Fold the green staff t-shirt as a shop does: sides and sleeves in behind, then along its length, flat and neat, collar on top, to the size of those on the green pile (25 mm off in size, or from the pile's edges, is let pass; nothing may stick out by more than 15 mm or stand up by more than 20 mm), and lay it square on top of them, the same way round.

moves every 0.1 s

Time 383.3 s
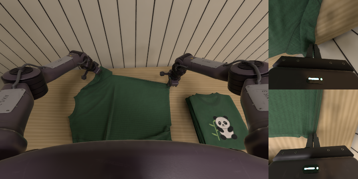C558 R567680371499599517500483599002e588569300 L429672397501589545415477548005e414574299 E500558

L498498498501499502509
hold
L497498498500500501509
hold
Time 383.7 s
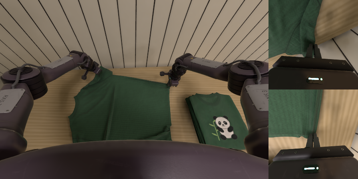C558 R567680371499599517500483599002e588569300 L429671397500589546416476548006e414574299 E500558

L496498498500499500509
L496499497
L495499496500500501509
L495498497
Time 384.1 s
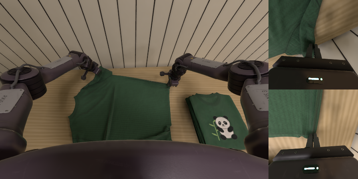C558 R567680371499599517500483599002e588569300 L428671397500589546416476548007e413574299 E500558

L494498497500500501509
L494499496
L494499496499499501509
R500498498501500500500 L498499496499500500497
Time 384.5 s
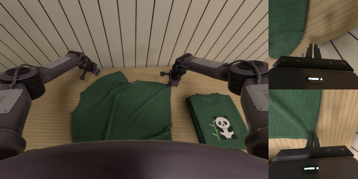C558 R567680371500599517500483599002e588569300 L425671396499589545415476547006e413574299 E500558

L498498497
R500499499
L500499497
hold
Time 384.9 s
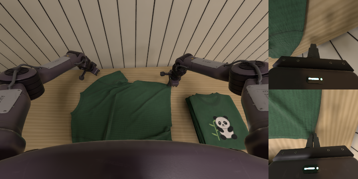C558 R567680371500599517500483599002e588569300 L425671396500589545416476548000e412573298 E500558

L500498498
R500499498500500500510 L501498498500500500508
R500499499500500500508
R500499500500500500515 L500497497499501500512
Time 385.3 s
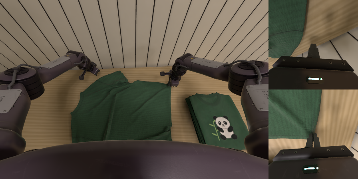C558 R567680371500599517500483599011e588569300 L425671396500590544416476548000e412573298 E500558

R500499500 L500496495498501501500
R500499501500500500511 L500495494498502501518
R500499502 L500494493497502501500
R501499502501500500518 L500493492496502501506
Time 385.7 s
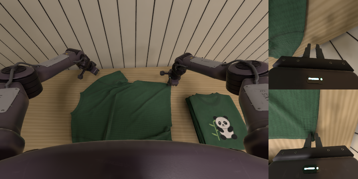C558 R567680372500599517500483599012e587569301 L425669394499591541417477551024e411572299 E500558

R501500501 L501492492496503501500
R501500501500501500516 L500492491497504501506
R500498501 L500492491497504501500
R500497501501500500504 L499493490496504501500
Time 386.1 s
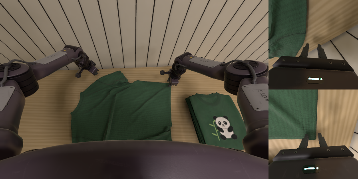C558 R567680374500598517501483598038e585569301 L425666391500593536421479557030e410569299 E500558

R500496502 L500493489496504502500
R501496502502500500504 L500492488497505502500
R501495501 L501492487497506502500
R501494501502500500504 L500492485497506502503
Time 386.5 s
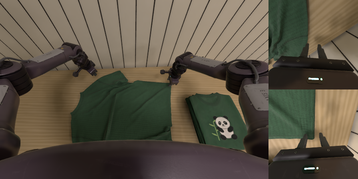C558 R568679375500598520501480598046e586569301 L425664386500595531426479564030e407566298 E500558

R500493501 L501491483497508502500
R500493499 L500492480497509503504
R500491498 L501492479497509503500
R500489496 L501491478496510503500
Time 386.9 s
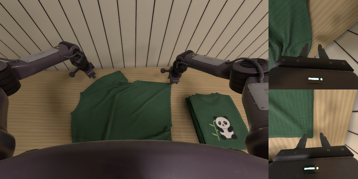C558 R568675375500598521501479598046e588567301 L425660378500596526437480575034e401563295 E500558

R499486493499500500500 L500491477496511503500
R499483491 L500492476497511503503
R498482489498500500500 L501491476497512502500e491490495
R497481487497500500500 L501492475497512502500
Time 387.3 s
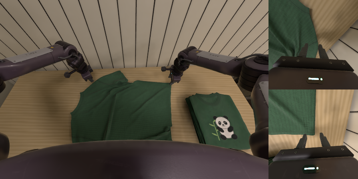C558 R567668372500598518501482598046e593562299 L425656368500598522452481586037e395559292 E500558

R498482485497500500500 L500492475497512503500
R498483485498500500500 L500493475496512503500
R498486484498500500500 L501494475497512502500
R498488485498500500500 L501495475497513502503
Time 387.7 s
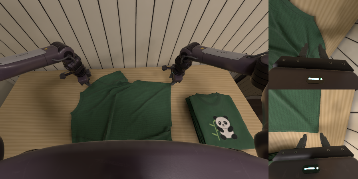C558 R566662365500599515501485599046e597558297 L425654357500599517470484594037e390556287 E500558

R497492482498500500500 L501496476497513502500
R496494481498500500500 L501497476497512502500
R497495477497500500500 L500498475497512502500
R496495474 L501498475498513501500
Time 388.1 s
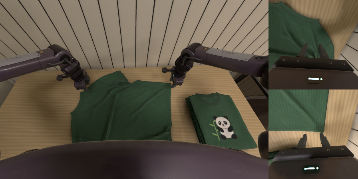C558 R564659357500599512501488599046e602556295 L425653347500599513489487599040e386554283 E500558

R495496470498500500500 L501498474498514501500e494495493
R495496467498500500500 L500498472498515502500
R495496465497500500500 L501498470497516502500
R495496463 L501499468497517502500
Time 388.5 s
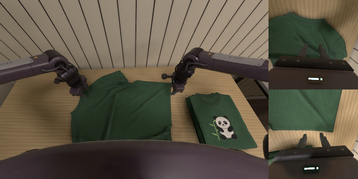C558 R562657343500600509501491600046e607555290 L426652335500600509513491599040e382552278 E500558

R493496462498500501500 L501499468498518501500
R493496461497500501500 L501499468498518501500
R494497461497500500500 L500499468497518501500
R494497461 L501499468497518501500
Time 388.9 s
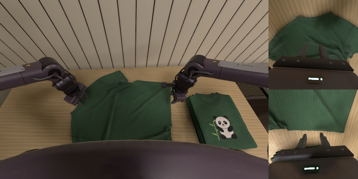C558 R559656326500600505501495600046e613555285 L426652321501600506540495592040e378551271 E500558

R494498462498500500500 L501499469498517501500
R495498463498500500500e505498494 L501499470498516501500e495497488
R495498465498500500500 L501499472498516501500e497496492
R495497468498500500500 L501499474498515501500
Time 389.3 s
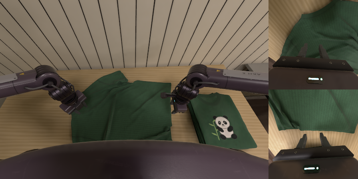C558 R556655311500600503501497600046e616555281 L426652309500600503562498579040e375551265 E500558

R496498471498500500500 L500499476498513500500
R496499473498500500500 L500499479498512500500
R496499477 L501499482499510500500
R497499482499500500500 L501499485499508500500
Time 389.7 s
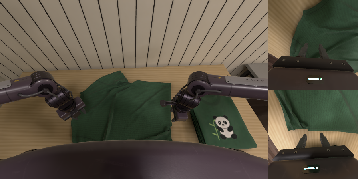C558 R554655300500600501501499600046e618555278 L426652300500600501574499567040e373551260 E500558

R499499487 L500500489499505500500
R499499491 L500500493500503500500
L500499496500502500500
R500500498
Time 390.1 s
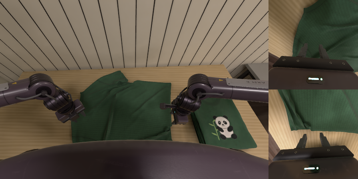C558 R554655297500600500501500600046e618556278 L426652298500600500577500564040e372551258 E500558

hold
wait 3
L501500499
R501500500 L502500500
hold
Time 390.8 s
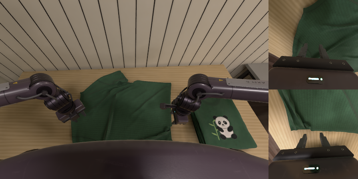C558 R554655298500600500501500600046e618556278 L427652298500600500577500564040e372551259 E500558

hold
hold
B497500500
B487502500
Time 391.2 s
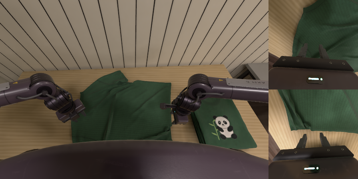C558 R554655297500600500501500600046e618556277 L427652298500600500577500564040e372551259 E500558

B473504499
B459506498
B449507498
B443508499
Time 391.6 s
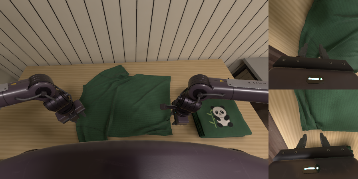C558 R554654296500600500501500600046e619556280 L427652297500600500577500564040e372551260 E500558

B443508499
B448508498
B457506498
B468504499
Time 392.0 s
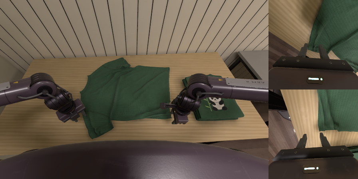C558 R554655299500600501501499600046e619556282 L427652300501600500577499564040e373551263 E500558

B482502500
hold
hold
hold
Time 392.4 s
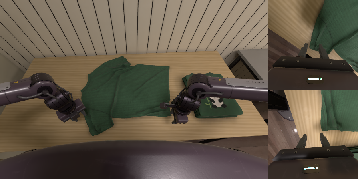C558 R554655298500600500501500600046e618556278 L427652299500600500577500564040e372551259 E500558

hold
hold
hold
hold
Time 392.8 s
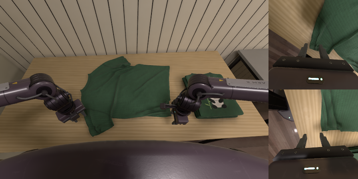C558 R554655297500600500501500600046e618556278 L427652298500600500577500564040e372551259 E500558

hold
hold
hold
R501500499500500500497 L501500498
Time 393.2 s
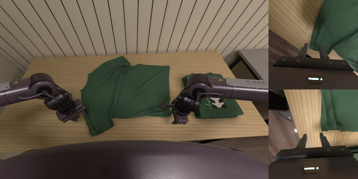C558 R554655297500600500501500600046e618556277 L427652298500600500577500564040e372551259 E500558

R501501500500500500495 L501502496
R501504502 L501504495500501500500
R501506504 L502506495500502500497
R502507506 L503508494
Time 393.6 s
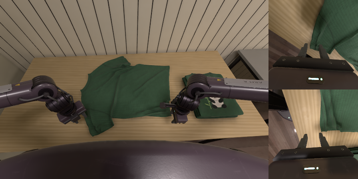C558 R554657299500600500501500600041e618556278 L427654297500600500578500562040e373552259 E500558

R502508507500500500496 L503510493500501500500
R502509508 L503511491500502500500
R502510509501500500497 L503512490501503500500
R502511509 L504513490501503500500
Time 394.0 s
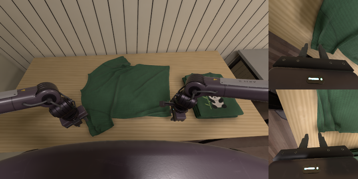C558 R555661303500600500501500600034e617558280 L428660293500600500580500560037e373553260 E500558

R503512509 L504513490500502500500
R503512510 L504513490500502500500
R503511510500500500495 L504514490500503500500
R502511509 L503513490500503500497
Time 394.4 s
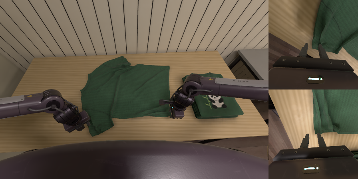C558 R556667308500600500501500600029e615560281 L430666289500600500583500556037e373556261 E500558

R502511509 L503512491500502500500
R502510508 L503511491500502500500
R502508507500499501496 L503511491500502500497
R503507506 L503509493
